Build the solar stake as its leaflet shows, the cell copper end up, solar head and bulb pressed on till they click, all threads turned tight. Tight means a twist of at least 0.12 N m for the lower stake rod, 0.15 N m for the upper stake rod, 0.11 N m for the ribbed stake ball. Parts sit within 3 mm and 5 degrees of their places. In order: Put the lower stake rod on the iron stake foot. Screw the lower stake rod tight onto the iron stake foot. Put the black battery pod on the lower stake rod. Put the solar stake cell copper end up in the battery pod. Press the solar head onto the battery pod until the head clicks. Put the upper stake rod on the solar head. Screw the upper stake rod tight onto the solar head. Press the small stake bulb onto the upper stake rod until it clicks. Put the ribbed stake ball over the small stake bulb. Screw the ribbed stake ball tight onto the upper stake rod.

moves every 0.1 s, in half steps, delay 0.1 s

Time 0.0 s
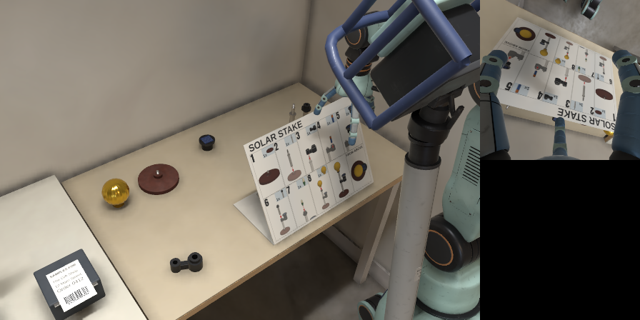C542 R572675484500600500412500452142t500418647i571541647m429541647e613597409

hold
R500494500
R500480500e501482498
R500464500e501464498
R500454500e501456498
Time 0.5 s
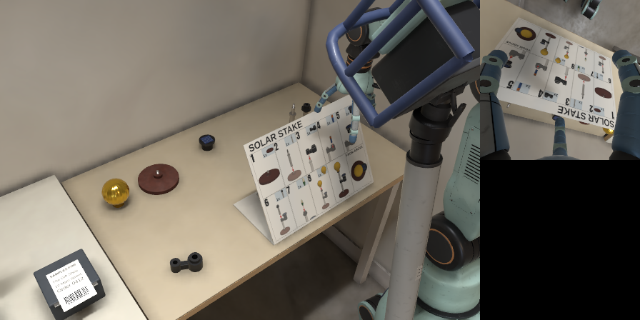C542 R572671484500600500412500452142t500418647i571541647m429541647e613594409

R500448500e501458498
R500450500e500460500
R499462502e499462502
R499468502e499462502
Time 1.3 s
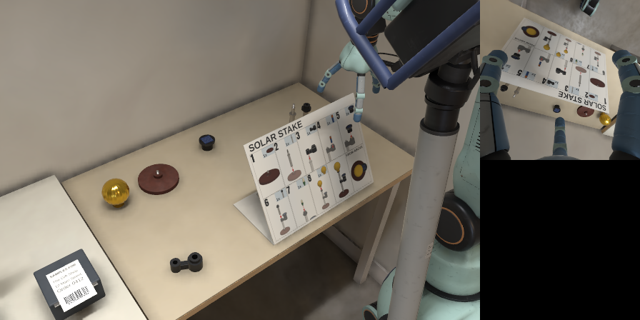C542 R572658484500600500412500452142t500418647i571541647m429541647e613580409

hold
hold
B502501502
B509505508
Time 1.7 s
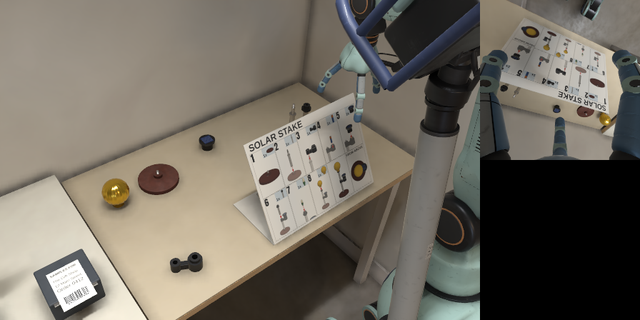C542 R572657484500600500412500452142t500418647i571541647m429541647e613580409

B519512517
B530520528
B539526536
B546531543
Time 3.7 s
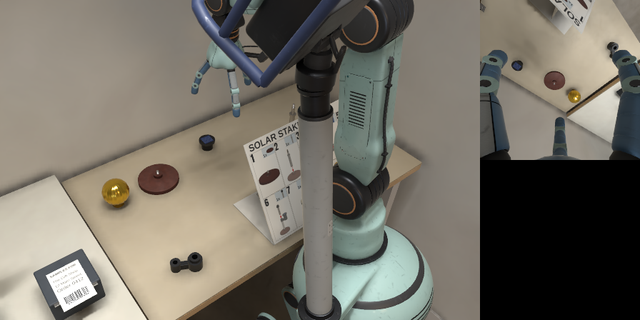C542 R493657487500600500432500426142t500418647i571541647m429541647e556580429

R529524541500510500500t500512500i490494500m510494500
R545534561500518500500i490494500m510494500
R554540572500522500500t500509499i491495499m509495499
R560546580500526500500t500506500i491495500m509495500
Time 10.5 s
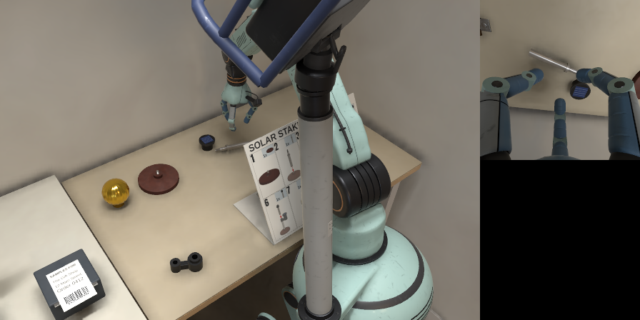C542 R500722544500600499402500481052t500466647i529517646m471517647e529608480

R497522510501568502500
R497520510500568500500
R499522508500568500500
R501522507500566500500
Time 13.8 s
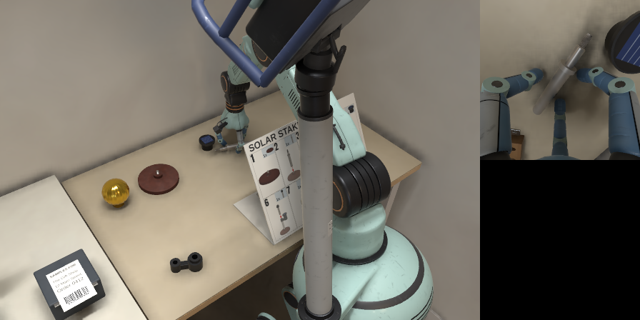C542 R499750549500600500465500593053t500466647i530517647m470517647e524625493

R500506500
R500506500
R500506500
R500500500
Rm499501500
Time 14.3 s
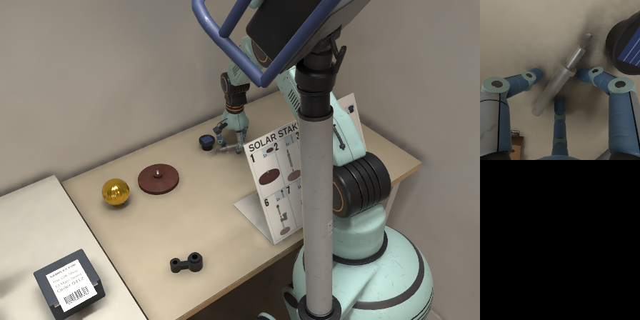C542 R499750549500600500465500593052t500465647i530517646m470517647e523626493

hold
hold
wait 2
Rt500505500i496498500m504498500
hold
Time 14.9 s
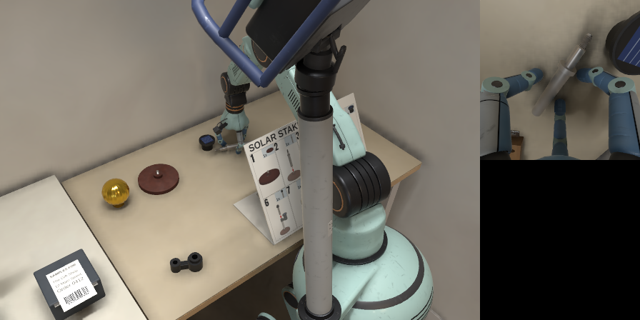C542 R499750549500600500465500593052t500466647i529517646m470517647e523626493

Rt500505500i496498500m504498500
Rt500505500i496498500m504497500
Rt500504500i496498500m504497500
Rt500502499i498499499m502499499
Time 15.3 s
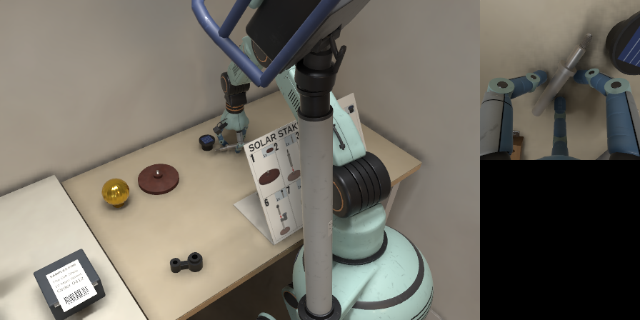C542 R499750549500600500465500593040t500473647i524514646m475514647e524626493

Rt500510496i488493495m512493495
Rt500517493i480488490m520489490
Rt500500501i501500501m499500501
Rt500494503i503501504m492504504
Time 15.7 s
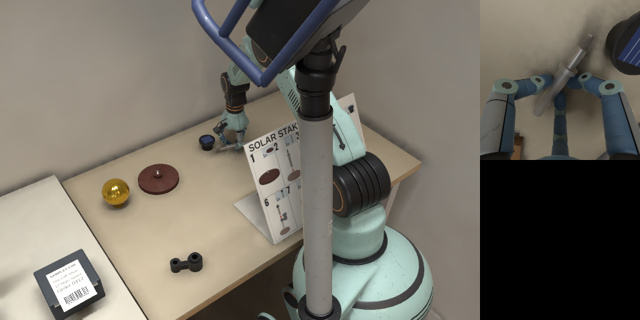C542 R499750549500600500465500593019t500479644i513509642m487509642e524626493

Ri504500504
Rm495502502
Rt500501500m500500501
Rt500508497i492495496m510494496
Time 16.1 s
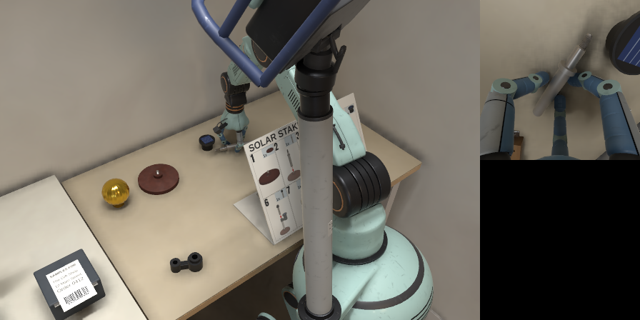C542 R499750549500600500465500593032t500475647i517510646m477513647e524626493

Rt500516494i483491491m519489491
Rt500520491i478488486m524486486
Ri483488489m516490491
Rt500519491m511491493
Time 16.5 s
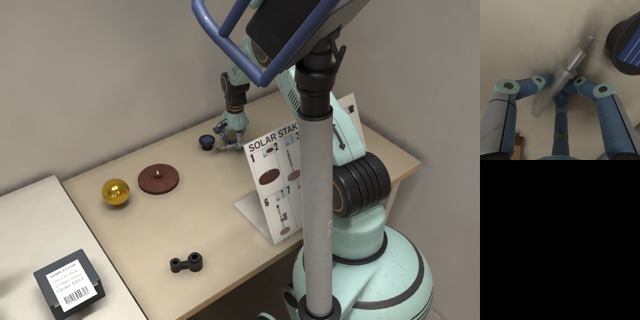C542 R499750549500600500465500593011t500480645i505508641m493507640e524626493

Ri492489494m508491495
Ri493488494
hold
R499490498
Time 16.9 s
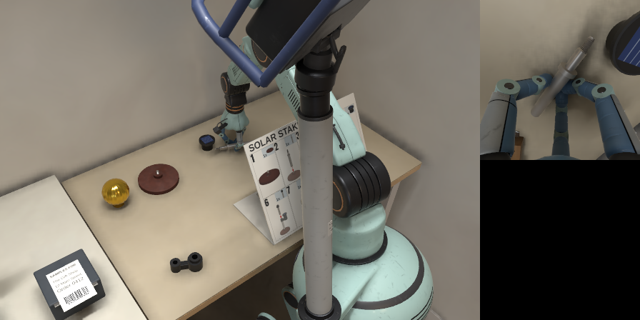C542 R499750549500600500465500593010t500480646i505508641m493507641e524626493

R499468498498502501500t500520490i493487493m507490494
R494448495500502503500
R483440488500500503500
R470444480496500511500i494486493m506489495
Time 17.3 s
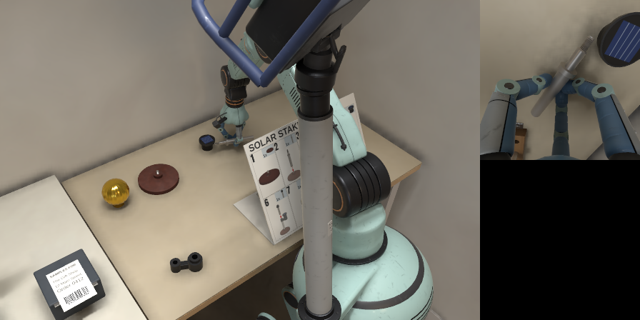C542 R498743548499600500465500594010t500480646i505507641m493507641e525622491

R461458472490500526500
R456470469485500539500
R450474468483500546500
R449480466483500546500
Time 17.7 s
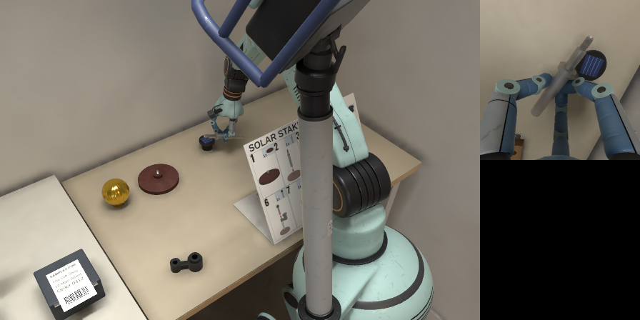C542 R487733540474596491465500594010t500479646i505507641m493507641e528615487

R447480465483500546500t500520490i495486494m505489495
R450480465483500546500
R449482466481500547500
R447482465483500546500
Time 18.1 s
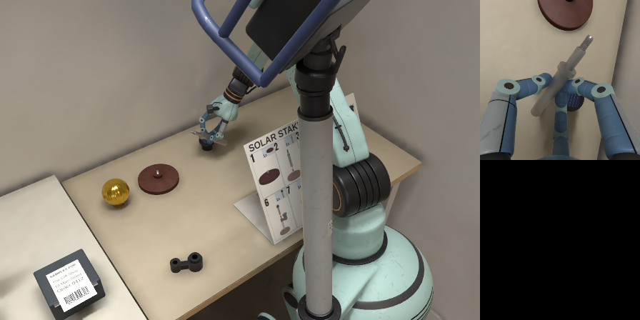C542 R474728532444580479465500594010t500479646i505507642m492506641e530616489

R447482465483500546500t500521489i496486494m504489495
R447484465482500549500
R446484466482500549500
R446484466483500546500i497485495m503489496
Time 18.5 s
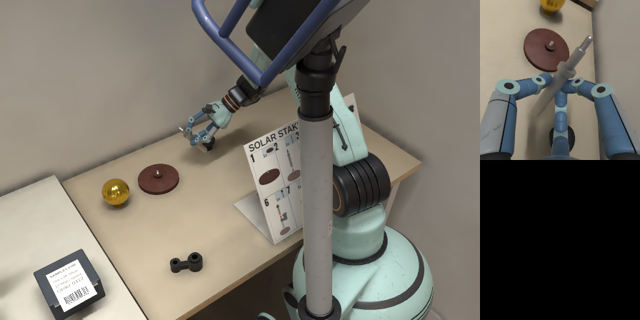C542 R463724525423557471465500594010t500479646i505507642m492506641e529620492

R446484463483500546500
R445484462482502549500
R446486463483502546500
R445490464485500542500i498485495m502489496
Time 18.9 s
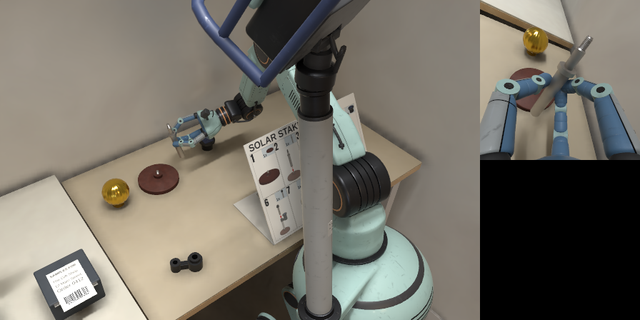C542 R450719516408521466466500594010t500479646i505506642m492506642e523631496

R443498463487500533500
R451510467493500521500
R470524478497500510500t500522488i499485495
R487528490
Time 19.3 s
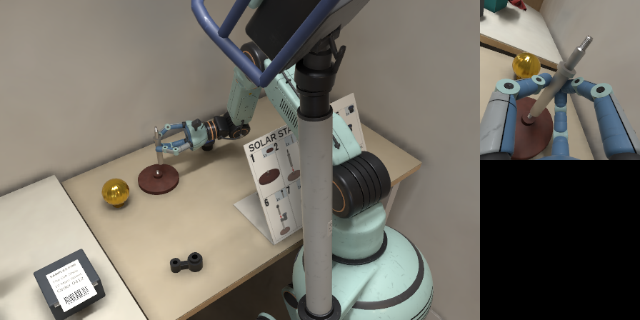C542 R440720510406503465465499594010t500479646i505506642m492506642e516641497

R496516498m501489497
R499506498
hold
hold
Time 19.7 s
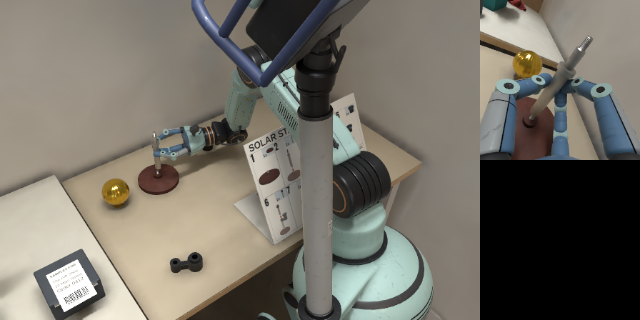C542 R439722509406503465465499594010t500479646i505506642m492506642e515643497

R500502500i500485496m500488497
R497504500503500500500
R496508498504500502500
R498508497504500502500
R499508498503500500500
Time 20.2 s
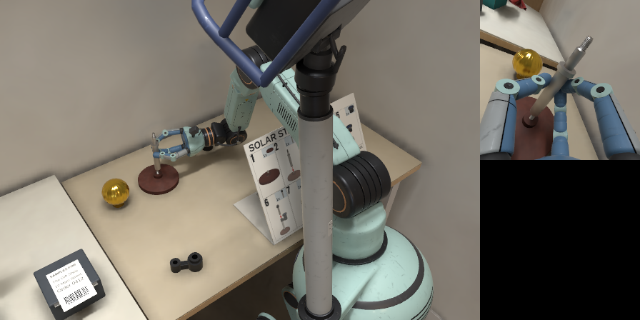C542 R439724509406503465465497594010t500479646i505506642m492506642e514644497

R500508500
R500506500
R500506500
R500506500
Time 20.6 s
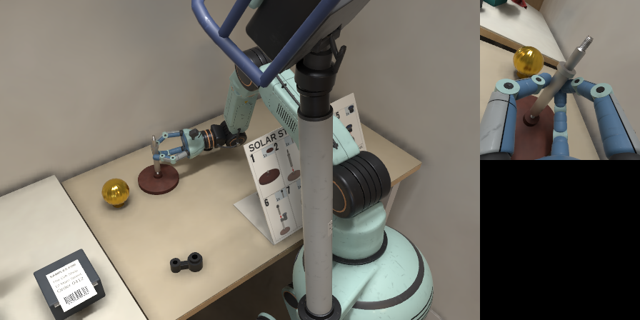C542 R438725509406503465465496594010t500479646i505506642m492506642e514645498

R500506500
R500504500
R500506500
R500500500
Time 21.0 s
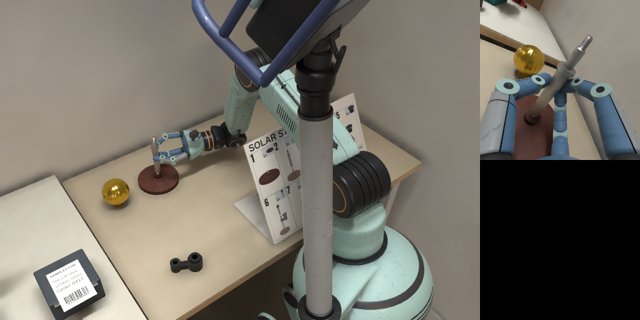C542 R438726509406503465465496594010t500478646i506506642m492505642e514646498

hold
hold
hold
hold
hold
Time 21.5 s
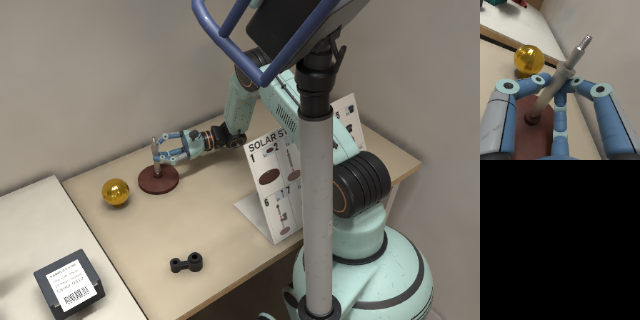C542 R438726509406503465465497594010t500478646i506506642m492505642e514646498

hold
hold
R501502502
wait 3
R500500500
R497498500
R498498501
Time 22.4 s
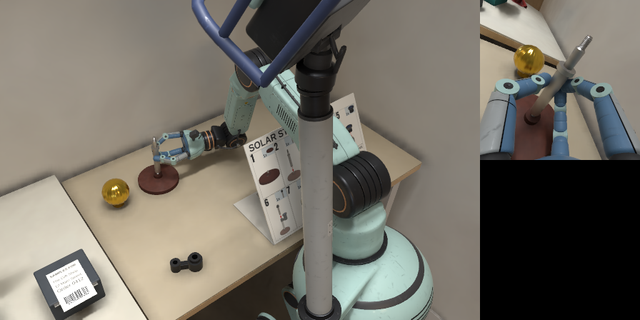C542 R439726509406503465465497594010t500478646i506506642m492505642e514646498

R501498502
R504496502
hold
hold
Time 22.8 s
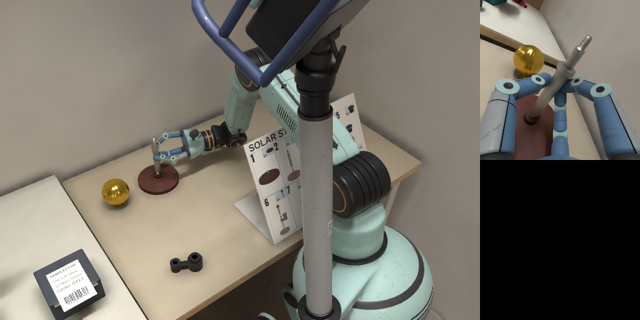C542 R439725509406503465465496594010t500478646i506506642m492505642e514645498

R500502500
R500504500
hold
R500502500
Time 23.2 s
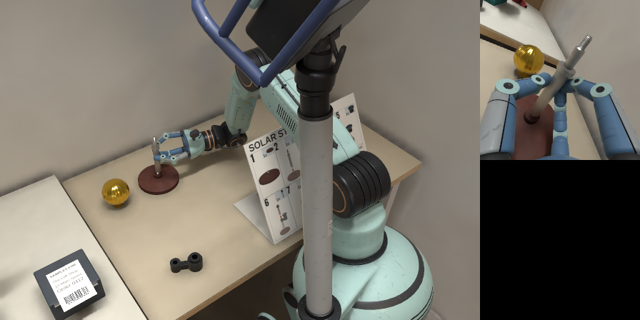C542 R439726509406503465465497594010t500478646i506506642m492505642e514646498

hold
R500502500
hold
R499502498
hold
R500500497
R502498496
